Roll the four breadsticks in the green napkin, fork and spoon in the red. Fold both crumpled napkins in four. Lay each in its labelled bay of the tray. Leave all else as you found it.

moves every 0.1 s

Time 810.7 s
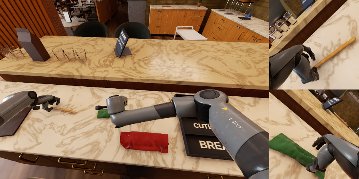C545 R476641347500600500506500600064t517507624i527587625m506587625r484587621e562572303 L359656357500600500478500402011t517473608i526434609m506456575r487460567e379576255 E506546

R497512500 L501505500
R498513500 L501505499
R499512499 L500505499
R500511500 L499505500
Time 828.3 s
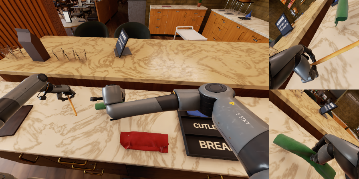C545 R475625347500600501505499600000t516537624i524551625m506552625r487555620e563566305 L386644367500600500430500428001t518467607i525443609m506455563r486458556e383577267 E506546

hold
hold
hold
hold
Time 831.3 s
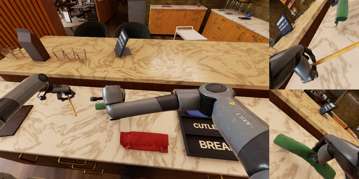C545 R475625347500600501505499600000t516537624i524551625m506552625r487555620e563566305 L386644367500600500430500428001t517467607i525444609m506455563r486458556e383577267 E506546

L500500498500498500500
L500500497499496499500e497496495
L500500495499493498500
L499500494499491497500
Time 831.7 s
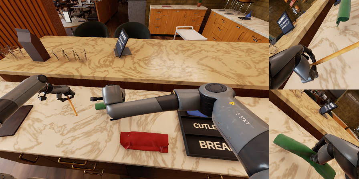C545 R475625347500600501505499600000t516537624i524551625m506552625r487555620e563566305 L386644366502600499435500424001t517467607i525444609m506455563r486458556e382576264 E506546

L499501492499490497500
L499500492498489497500
L499501492498489497500
L499501492499489497500
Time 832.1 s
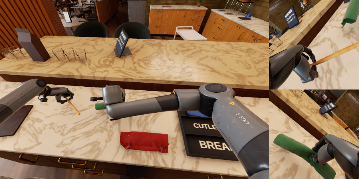C545 R475625347500600501505499600000t516537624i524551625m506552625r487555620e563566305 L386644362506600497448501415001t517467607i525444609m506455563r486458556e379575259 E506546

L499502492499489497500
L499503492498489497500
L499503493498490497500
L500503493499490497500e496493491
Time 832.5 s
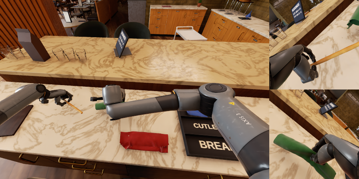C545 R475625347500600501505499600000t516537624i524551625m506552625r487555620e563566305 L385645359511599496461501408001t517467607i525444609m506455563r486458556e378573254 E506546

L500502494499489497500e496492491
L499503493498489497500e496491493
L500504493498489497500e497494493
L501505494499488497500e497494493
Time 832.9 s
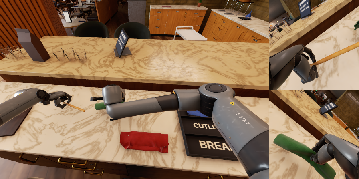C545 R475625347500600501505499600000t516537624i524551625m506552625r487555620e563566305 L385647356516599496478500402001t517467607i525444609m506455563r486458556e376569251 E506546

L503506493499488496500e497494492
Re500497501 L504506493498488496500e498497493
L504507493498488497500
L505507494499489497500
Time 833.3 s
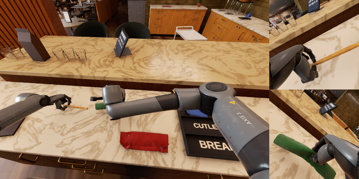C545 R475624347500600501505499600000t516537624i524551625m506552625r487555620e563565305 L387649353522598497497498400001t517467607i525444609m506455563r486458556e375567248 E506546

L506505495499492498500
L506504496499494499500
L506502498499496499500
L507501499
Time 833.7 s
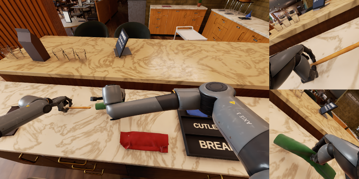C545 R475624347500600501505499600000t516537624i524551625m506552625r487555620e563565305 L389651352525597498507496400001t517467607i525444609m506455563r486458556e375568246 E506546

L508499499
L509499499
L509498499
L509497499
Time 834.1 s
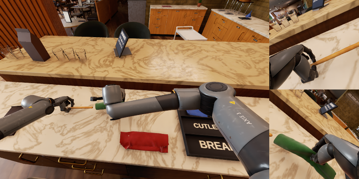C545 R475624347500600501505499600000t516537624i524551625m506552625r487555620e563565305 L393651351525597498507496400001t517467607i525444609m506455563r486458556e375569245 E506546

L507497499
L506498500
hold
hold
